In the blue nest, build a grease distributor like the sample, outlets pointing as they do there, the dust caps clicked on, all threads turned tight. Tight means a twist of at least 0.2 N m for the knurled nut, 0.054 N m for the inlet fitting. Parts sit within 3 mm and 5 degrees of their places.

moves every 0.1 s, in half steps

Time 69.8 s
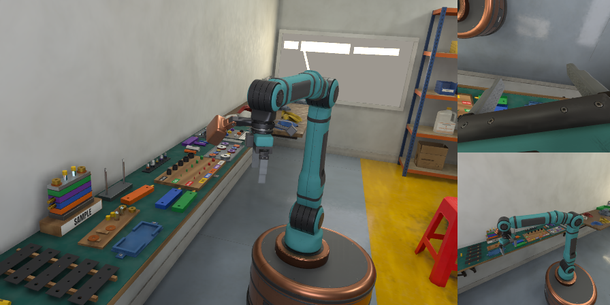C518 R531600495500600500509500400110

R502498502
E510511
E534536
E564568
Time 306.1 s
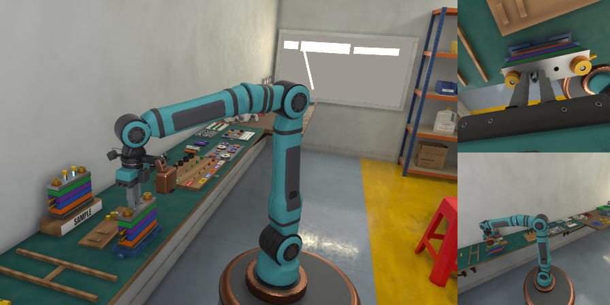C518 R439629489500600500525500597018

hold
hold
R502498500500500500500
R502498500500524500500
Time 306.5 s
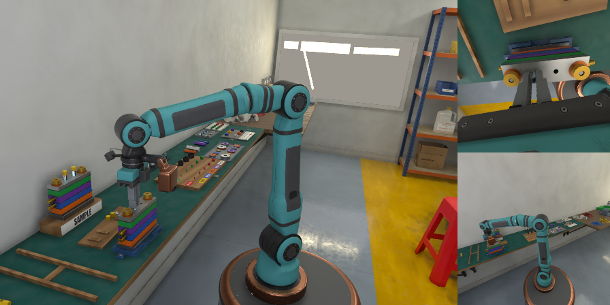C518 R439629489500600500519500598010

R502498500500566500500
R502498500500608500500
R503498501498628501500
R503498501498634501500
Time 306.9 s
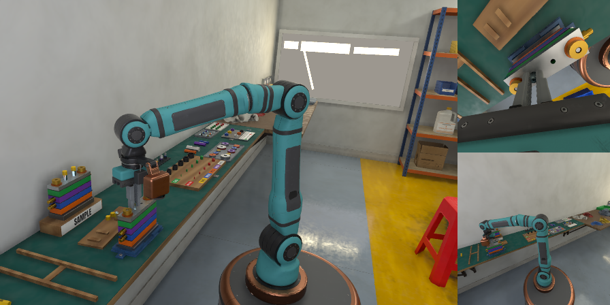C518 R439629489500600500572500570010

R501498502498634501500
R502498501500634500500
R502498501499634502500
R502498501499632502500
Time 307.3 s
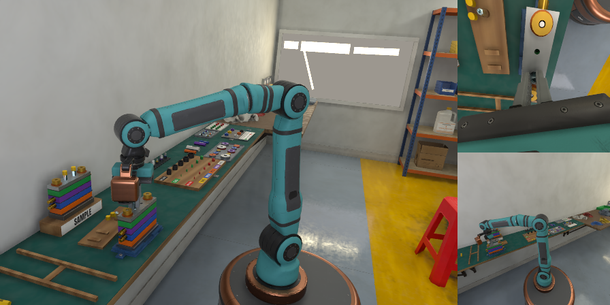C518 R439629489500600500600500506010

R502498500500632502500
R502498500498632500500
R502498499498632501500
R500498500500632500500
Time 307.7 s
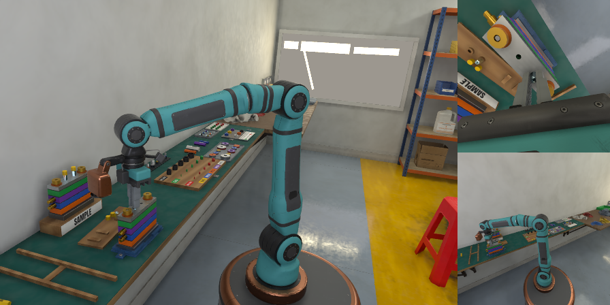C518 R439629489500600500574500432010

R500498500500632500500
R502498501500634500500
R502498501501634503500
R502498500501634502500
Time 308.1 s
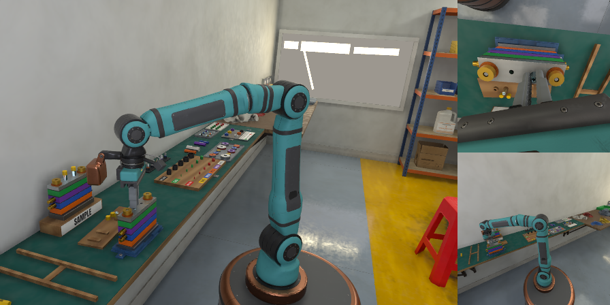C518 R440629489500600500492500400010

R502498500500632500500
R502498500500632500500
R500498500500632500500
R501498502500632500500
